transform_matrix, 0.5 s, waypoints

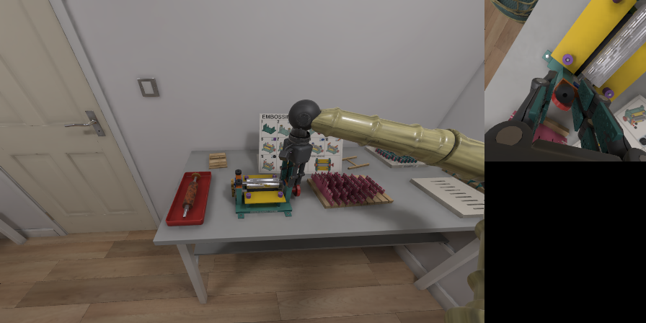R 594 -199 134, 0 0 -100, 92 39 1, 34. Base. Camera 139 -4 511, 83 -3 -55, -4 -100 0
matrix: -0.389 0.921 0.004 0.594 0.921 0.389 0.004 -0.199 0.002 0.005 -1.000 0.134; gripper: 0.034
base: 0.000 0.000 0.000

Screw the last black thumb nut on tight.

matrix: -0.988 0.152 0.003 0.593 0.152 0.988 0.001 -0.199 -0.003 0.001 -1.000 0.135
